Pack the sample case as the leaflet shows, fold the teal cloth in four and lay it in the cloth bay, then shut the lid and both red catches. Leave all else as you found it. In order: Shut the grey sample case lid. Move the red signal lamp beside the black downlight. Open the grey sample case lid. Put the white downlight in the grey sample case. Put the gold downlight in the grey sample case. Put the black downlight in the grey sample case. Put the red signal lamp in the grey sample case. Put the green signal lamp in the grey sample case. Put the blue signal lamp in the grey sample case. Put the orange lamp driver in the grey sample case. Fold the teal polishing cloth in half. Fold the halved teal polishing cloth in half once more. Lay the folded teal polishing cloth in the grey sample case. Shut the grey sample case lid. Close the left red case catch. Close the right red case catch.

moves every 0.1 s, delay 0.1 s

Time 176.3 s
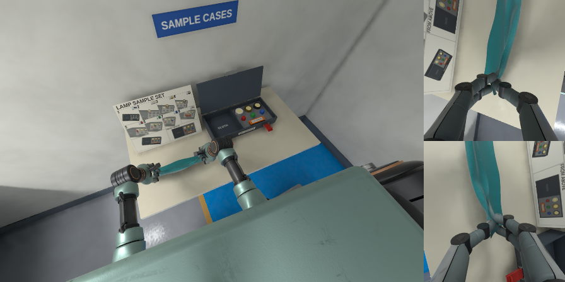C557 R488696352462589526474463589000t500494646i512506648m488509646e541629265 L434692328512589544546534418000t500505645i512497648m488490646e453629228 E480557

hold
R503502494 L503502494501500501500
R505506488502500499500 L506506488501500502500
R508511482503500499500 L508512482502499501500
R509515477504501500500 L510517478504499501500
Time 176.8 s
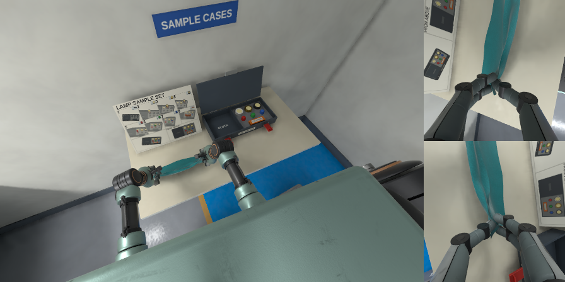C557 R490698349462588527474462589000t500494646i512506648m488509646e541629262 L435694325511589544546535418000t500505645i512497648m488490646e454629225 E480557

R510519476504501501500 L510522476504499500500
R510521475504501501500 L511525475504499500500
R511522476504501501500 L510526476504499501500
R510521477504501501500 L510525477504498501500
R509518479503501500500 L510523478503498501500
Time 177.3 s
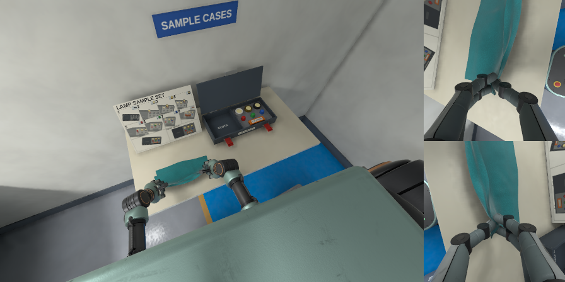C557 R495708338461586534476455586000t500494646i512506648m488509646e545629250 L440707314509586551547541422000t500505645i512497648m488490646e459629214 E480557

R509514480503501500500 L509519480503499501500
R507511483 L507514484
R505507487 L505510488
R503503493 L503505493
hold
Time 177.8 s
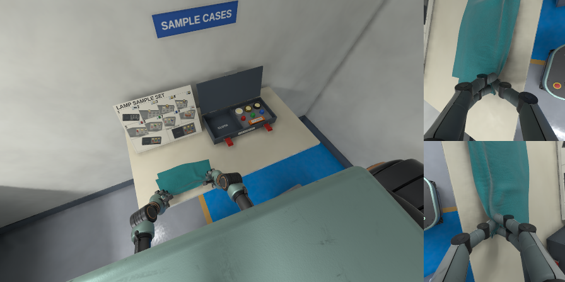C557 R499715330462585537477452585000t500494646i512506648m488509646e548629243 L444715306507584554548544424000t500505645i512497648m488490646e461628208 E480557

R500500500
hold
L500499499
Rt500516492i500485493m500492497 Lt500494497i500508496
R501498498t500504496i500496497m500501499 L501499498t500502499i500500498m500497500
Rt500483500i500516499m500516501 Lt500514500i500486499m500490501
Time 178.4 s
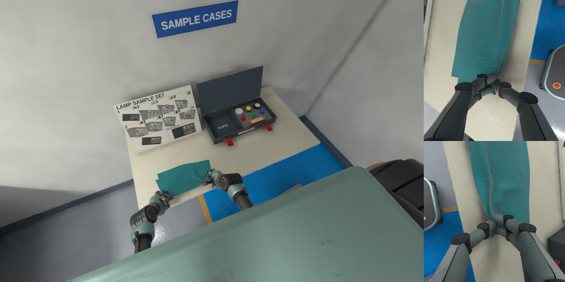C557 R499715329462585537477452585000t500494646i512506648m488509646e548629243 L444715305507584554548544424000t500505645i512497648m488490646e461628207 E480557

Rt500472500i500527499m500525501 Lt500522500i500478499m500485501
R500499499t500468500i500530499m500525501 L500498499t500521501i500478500
R500499498t500481499i500520499m500516500 L501498498t500512500i500486499
R501499497t500489499i500509499 Li500494500
Rt500492500i500502500m500502500
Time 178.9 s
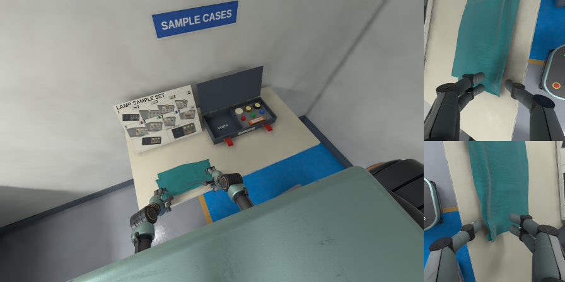C557 R499714329462584537477452585049t500468645i512534646m488534647e548628242 L444715305507584554548544424035t500527646i512475647m488475647e462628207 E480557

R502498497t500492501 L501497498500500499500
R504491492499500504500 L502491493501500495500
R506483488497499506500t500494501 L502484488502500493500
R506476489497492502500t500500501 L500479486500501494500
R504472492498485496500t500503500 L496478487496501497500
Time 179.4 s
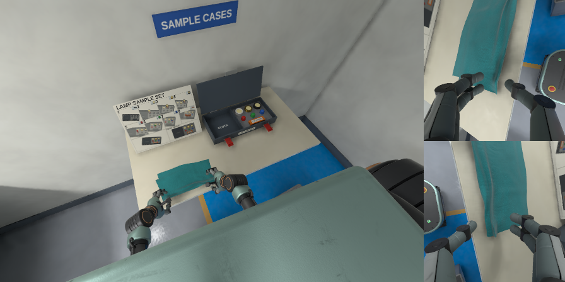C557 R500709326457584534478454586058t500460645i512535647m488535647e551628238 L445710301513583555551542425036t500527645i512474647m488474647e461627203 E480557

R504472496498480490500 L491478490492502501500
R506475500498477487500 L487477491489503504500
R511483505498475485500 L485477492487503505500
R517491508498475484500t500501500 L486480493488502505500
R522497512498475484500 L492487495493501503500
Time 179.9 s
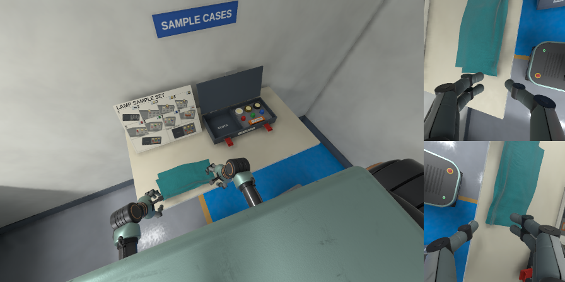C557 R505698325466593515437466570055t500463645i512535647m488535647e551628241 L439699296512591539546530416036t500527645i512474647m488474647e461627200 E480557

R525502513498476485500
R526504513499476486500
R527503513499475485500 L500499499500500500500
R526503513498476485500
R523503512498478486500
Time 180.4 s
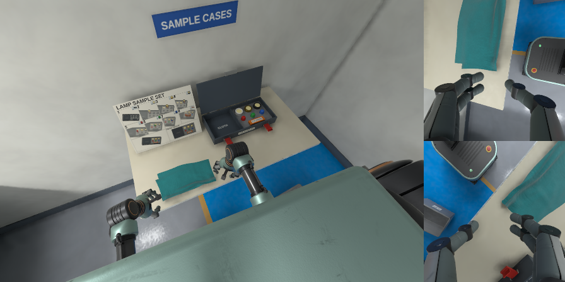C557 R519699332489599502407489534054t500464645i512535647m488535647e552630255 L438697295510593535545527415036t500527645i512474647m488474647e460627201 E480557

R514502507499486491500
hold
hold
hold
hold
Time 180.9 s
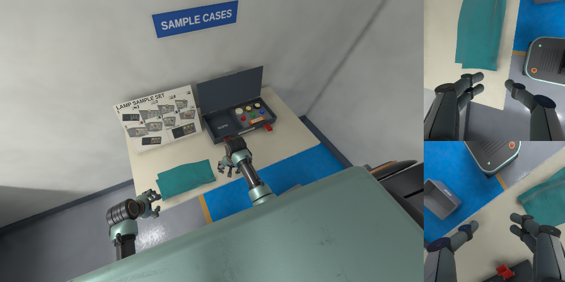C557 R524700335500600499402500518054t500464645i512535647m488535647e552630261 L438697295510593535545527415036t500527645i512474647m488474647e460627201 E480557

hold
R499500499
hold
hold
hold
B500500504
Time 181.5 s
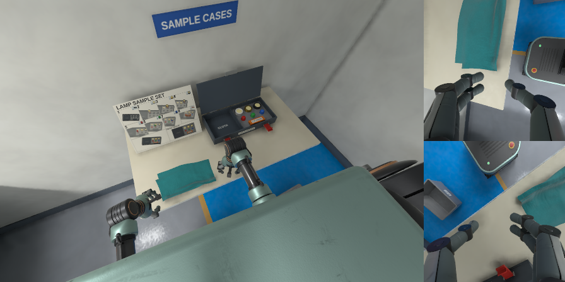C557 R524701334500600499402500518054t500464645i512535647m488535647e551630261 L438697295510593535545527415036t500527645i512474647m488474647e460627201 E480557

B500499514
B500497528
B500496542
B500495553
B500495562
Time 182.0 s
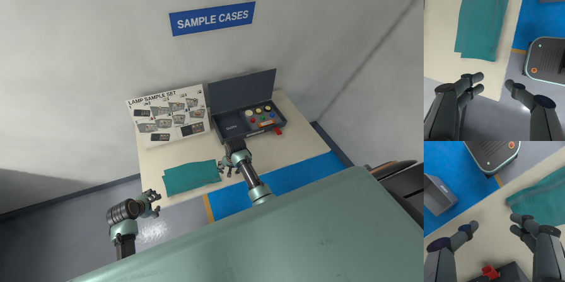C557 R524701334500600499402500518054t500464645i512535647m488535647e552630260 L438697295510593535545527415036t500527645i512474647m488474647e459627202 E480557

R500499499 B500494569
B500494573
B500493575
B500494574
B501494571
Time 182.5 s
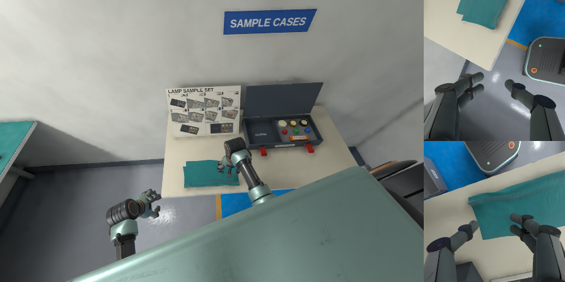C557 R524700335500600499402500518054t500464645i512535647m488535647e552630260 L438697295511593535545527415036t500527645i512474647m488474647e459627203 E480557

B501495563
B500495552
B500496541
L501499499 B500498528
B500499514
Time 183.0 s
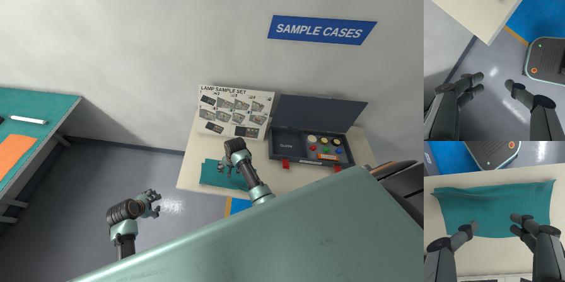C557 R524700334500600499402500518054t500464645i512535647m488535647e552630260 L438697295511593535545527415036t500527645i512474647m488474647e460627202 E480557

hold
hold
R502516499500501500500 B500500500
R504532498501502501500
R504535498501502501500
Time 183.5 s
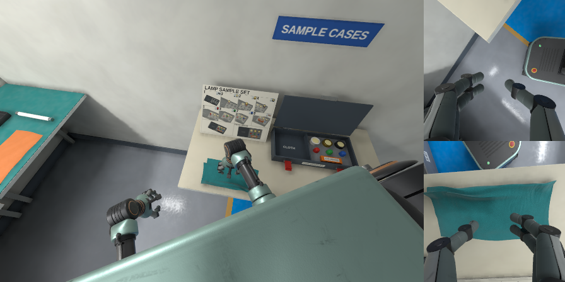C557 R524705334500600499402500519054t500464645i512535647m488535647e551630262 L438697295510593535545527415036t500527645i512474647m488474647e460627202 E480557

R503530498501502500500
R502521499
R501512499
R500506499
R500503499
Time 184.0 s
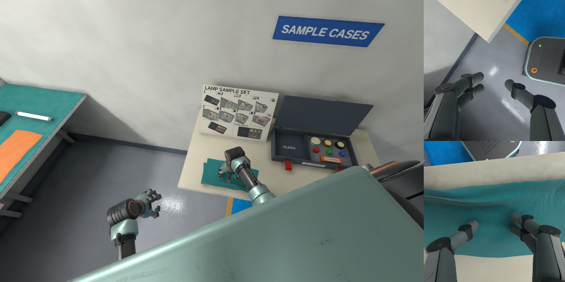C557 R525718334499600500402499521054t500464645i512535647m488535647e552630264 L438697295510593535545527415036t500527645i512474647m488474647e460627201 E480557

hold
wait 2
Rt500505500i500495500m500495500
hold
Rm500495500
Rt500505500i500495500m500495500
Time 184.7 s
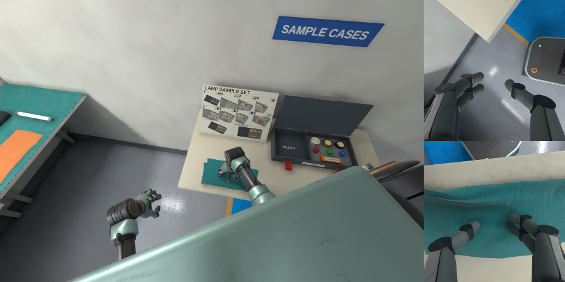C557 R525718335499600501402499521048t500466645i512532646m488532647e551630265 L438697295510593535545527415036t500527645i512474647m488474647e460627202 E480557

Rt500505500i500495500m500495500
Rt500505500i500495500m500495500
Rt500505500i500495500m500495500
Rt500505500i500495500m500495500
Rt500505500i500495500m500495500
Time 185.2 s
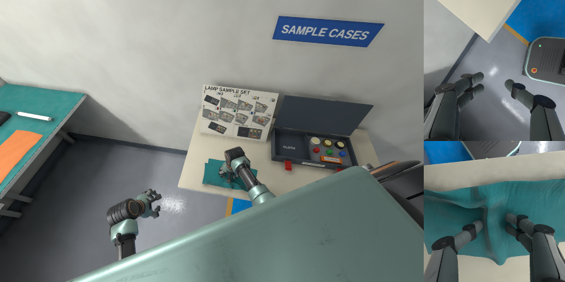C557 R525718335500600501402499521037t500472645i512526646m488526647e551630265 L438697295510593535545527415036t500527645i512474647m488474647e460627202 E480557

R500502498t500505500i500496500m500495500
Rt500505500i500496500m500495500
Rt500505500i500496500m500495500
Rt500504500i500496500m500495500
Rt500504500i500496500m500495500
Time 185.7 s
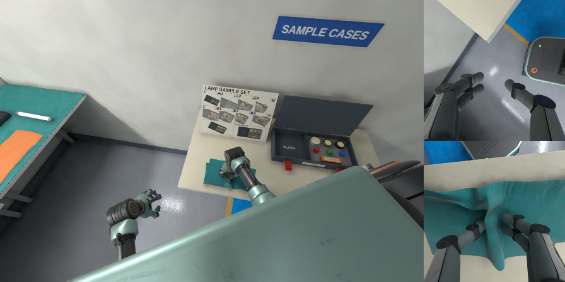C557 R525718335500600501402500521025t500478645i512520646m488520646e551630265 L438697295510593535545527415036t500527645i512474647m488474647e460627202 E480557

Rt500504500i500496500m500495500
Rt500504500i500496500m500495500
Rt500504500i500496500m500495500
Rt500504500i500496500m500495500
Rt500504500i500496500m500495500
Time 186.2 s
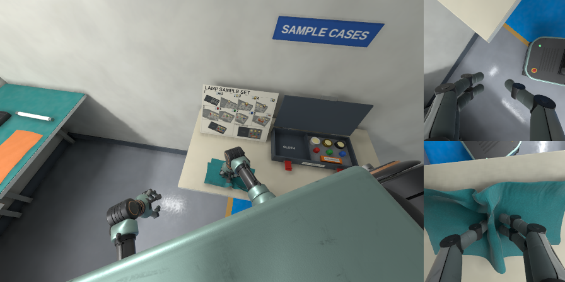C557 R525718335500600501402499521014t500483645i512515646m488514647e551630265 L438697295510593535545527415036t500527645i512474647m488474647e460627202 E480557

Rt500504500i500496500m500495500
Rt500504500i500496500m500495500
Rt500504500i500496500m500495500
Rt500504500i500496500m500495500
Rt500504500i500496500m500494499
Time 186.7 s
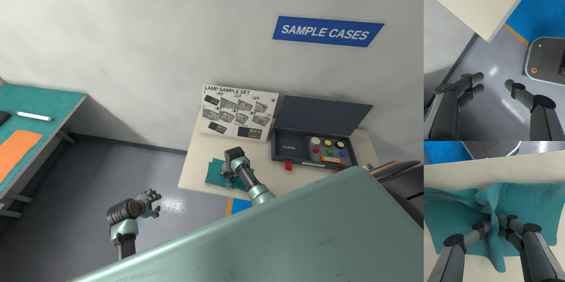C557 R525718335500600501402499521004t500488645i512510646m488508647e551630265 L438697295510593535545527415036t500527645i512474647m488474647e460627202 E480557

Rt500504500i500495500
Rt500499500i500495500m500494500
Ri500494500
Ri500494499m500494499
Ri500493499
Rt500507497i500495497m500494497
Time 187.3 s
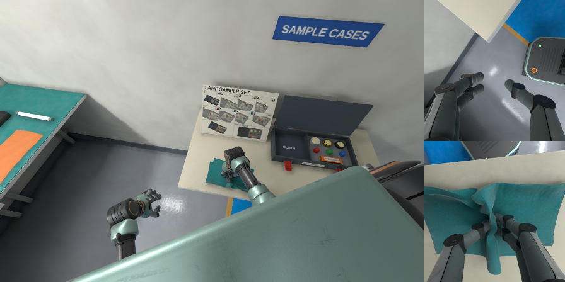C557 R525717335499600501402499521001t500486646i512505647m488503647e551630265 L438697295511593535545527415036t500527645i512474647m488474647e460627202 E480557

Rt500513495i500492495m500491495
Rt500517493i500489494m500487494
Rm500488494
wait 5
R501500498
R501496498
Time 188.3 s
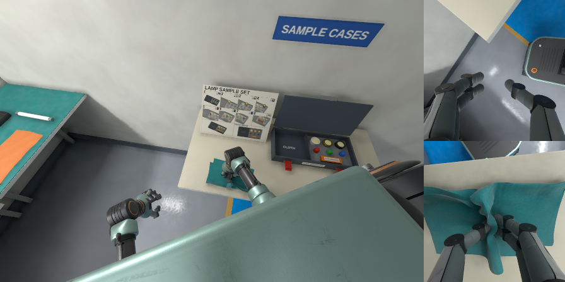C557 R525718335500600501402499521000t500488645i512504646m488503647e551630265 L438697295510593535545527415036t500527645i512474647m488474647e460627202 E480557

R501490498
R500484499
R500478499
R500473499
R500477498
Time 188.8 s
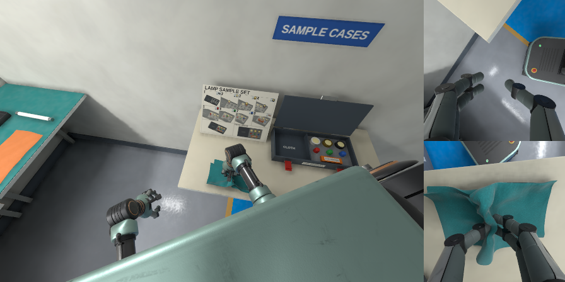C557 R525710334499600501402499521000t500488645i512504646m488503647e552630262 L438697295510593535545527415036t500527645i512474647m488474647e460627201 E480557

R500487499
R500495499
R500498500
hold
hold
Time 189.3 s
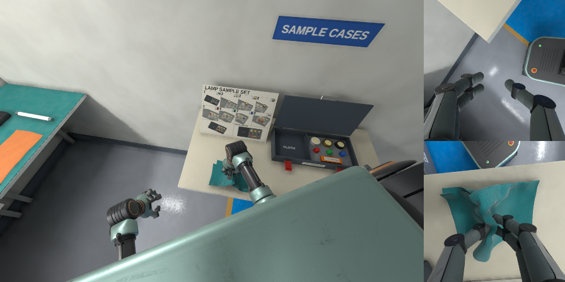C557 R525705334500600500402499521000t500488645i512504646m488503647e552630261 L438697295510593535545527415036t500527645i512474647m488474647e460627201 E480557

hold
R501484499
R501468499
R500455499
R501449499499500500500
R507445503499500503500
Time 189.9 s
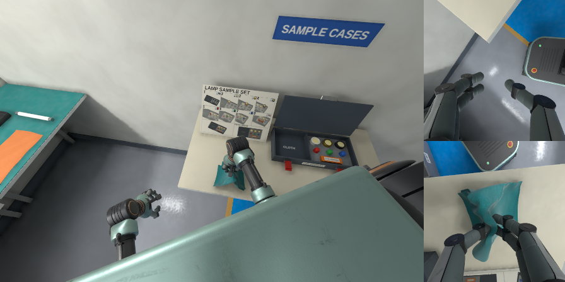C557 R525694334499600501402499521000t500488645i512504646m488503647e553630259 L438697295510593535545527415036t500527645i512474647m488474647e460627201 E480557

R514448508500500505500
R523453514501500506500
R529462516501500506500
R522476511500500504500
R509490504
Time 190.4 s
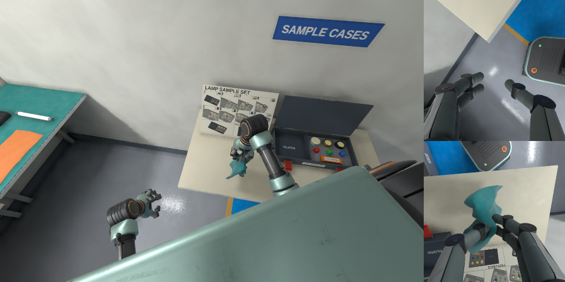C557 R534668339491600502403491521000t500488645i512504646m488503647e570629268 L438697295511593535545527415036t500527645i512474647m488474647e460627202 E480557

hold
hold
hold
R500499499
hold
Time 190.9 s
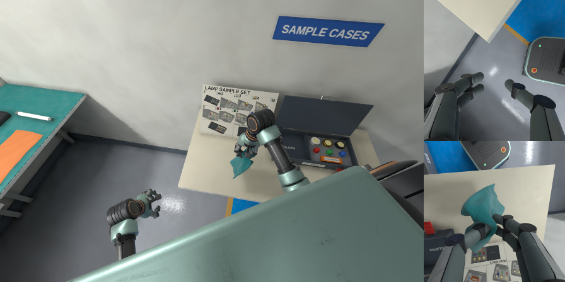C557 R536666341490599501403490521000t500488645i512504646m488503647e574627270 L438697295510593535545527415036t500527645i512474647m488474647e460627202 E480557

hold
hold
hold
hold
hold
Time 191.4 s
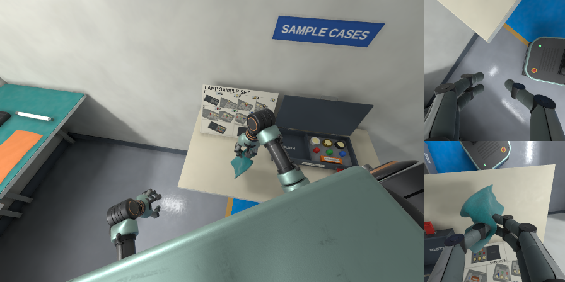C557 R535666341490599501403490521000t500488645i512504646m488503647e574627270 L438697295510593535545527415036t500527645i512474647m488474647e460627201 E480557

hold
hold
hold
hold
hold
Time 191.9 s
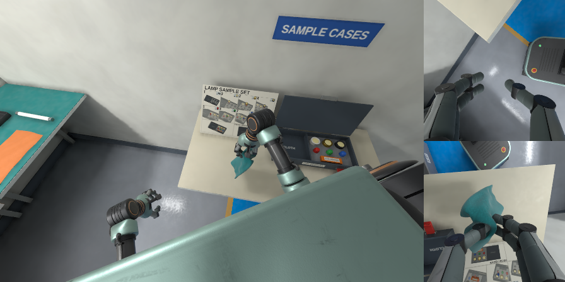C557 R536666341490599501403490521000t500488645i512504646m488503647e574627270 L438697295510593535545527415036t500527645i512474647m488474647e460627201 E480557

hold
hold
hold
hold
hold
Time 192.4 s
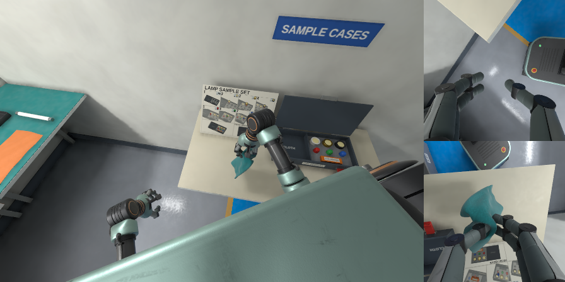C557 R536666341490599501403490521000t500488645i512504646m488503647e574627270 L438697295510593535545527415036t500527645i512474647m488474647e460627201 E480557

hold
hold
hold
hold
hold
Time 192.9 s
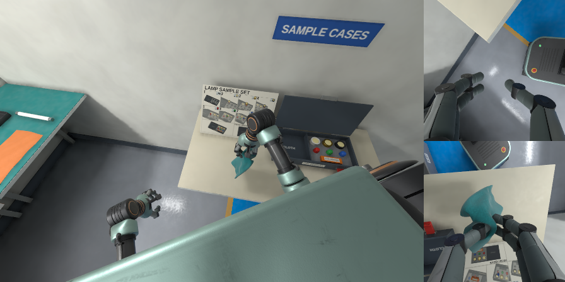C557 R536666341490599501403490521000t500488645i512504646m488503647e574627270 L438697295510593535545527415036t500527645i512474647m488474647e460627201 E480557

hold
hold
hold
hold
hold
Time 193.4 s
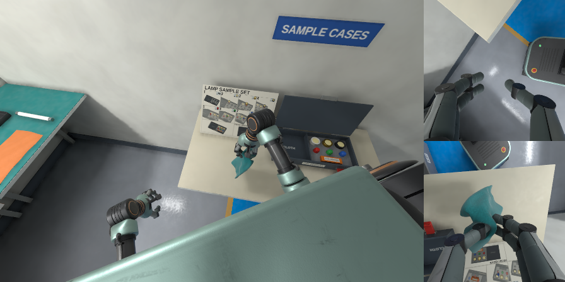C557 R536666341490599501403490521000t500488645i512504646m488503647e574627270 L438697295510593535545527415036t500527645i512474647m488474647e460627201 E480557

hold
hold
hold
hold
B500496500
B499485499
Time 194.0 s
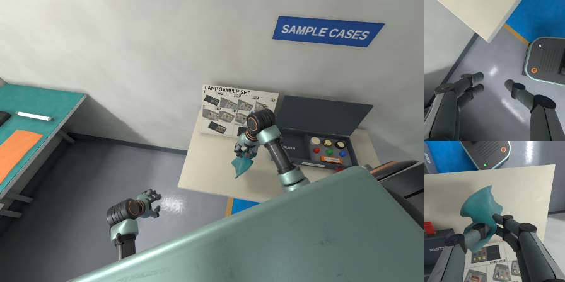C557 R536666341490599501403490521000t500488645i512504646m488503647e574627270 L438697295510593535545527415036t500527645i512474647m488474647e460627201 E480557

B499471498
B499457498
B498448498
R507501501500500501500 B497441497
B497439497
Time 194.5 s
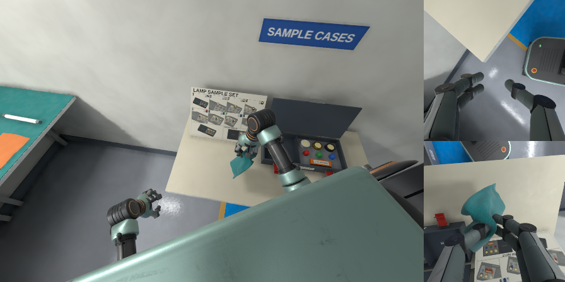C557 R536666341490600501403490521000t500488645i512504646m488503647e572627269 L438697295511593535545527415036t500527645i512474647m488474647e458627201 E480557

B498442497
B498450497
B499461498
B499472498
B500486499
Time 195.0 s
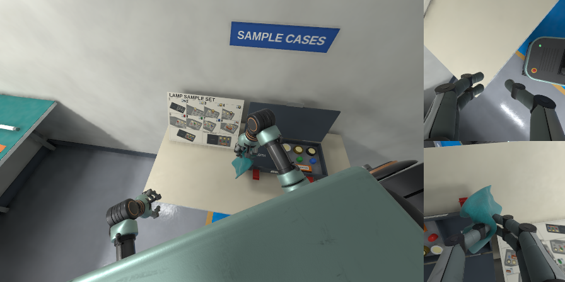C557 R534666340489599501403489521000t500488645i512504646m488503647e570627269 L436696295510593535545527415036t500527645i512474647m488474647e456627200 E480557

hold
R497498498
hold
hold
hold
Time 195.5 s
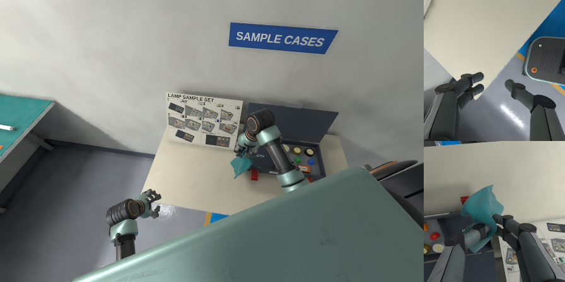C557 R536666341490599501403490521000t500488645i512504646m488503647e575628270 L438697295511593535545527415036t500527645i512474647m488474647e461627202 E480557

hold
hold
hold
hold
hold
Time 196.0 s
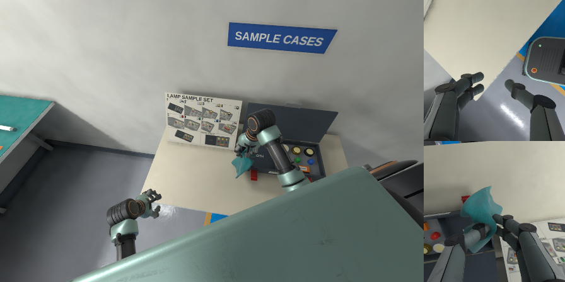C557 R535666341490599501403490521000t500488645i512504646m488503647e574627270 L438697295510593535545527415036t500527645i512474647m488474647e460627201 E480557

hold
hold
hold
hold
hold
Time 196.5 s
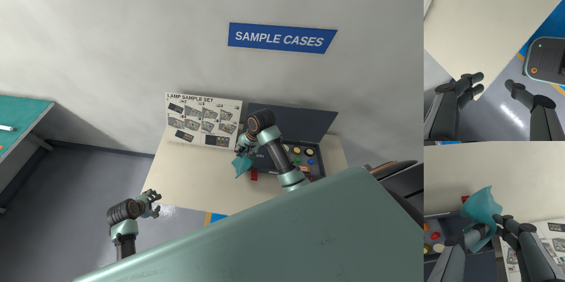C557 R535666341490599501403490521000t500488645i512504646m488503647e574627270 L438697295510593535545527415036t500527645i512474647m488474647e460627201 E480557

hold
hold
hold
hold
R495502512500499498500
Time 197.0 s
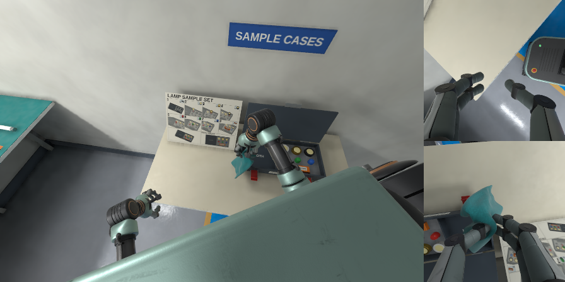C557 R536666341490599501403490521000t500488645i512504646m488503647e574627270 L438697295510593535545527415036t500527645i512474647m488474647e460627201 E480557

R490505526500497496500
R486506535500496494500
R485507537500496494500
R488509534500497495500
R493511531500498497500
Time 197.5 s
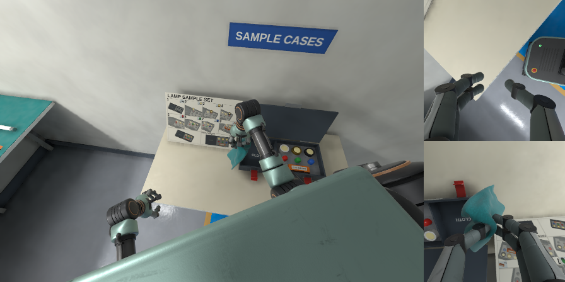C557 R530670356498600500401498515000t500488645i512504646m488503647e560627281 L438697295510593535545527415036t500527645i512474647m488474647e460627201 E480557

R499512527
R504513524
R514513517
R523511510
R530509503
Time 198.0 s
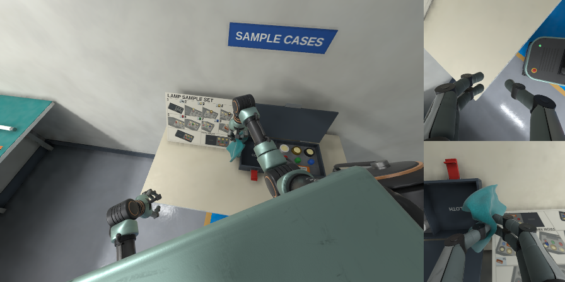C557 R533677369500600500401500514000t500488645i512504646m488503647e556622293 L438697295510593535545527415036t500527645i512474647m488474647e460627201 E480557

R533507498
R534507495
R533508495
R532512494
R530514495500500499500
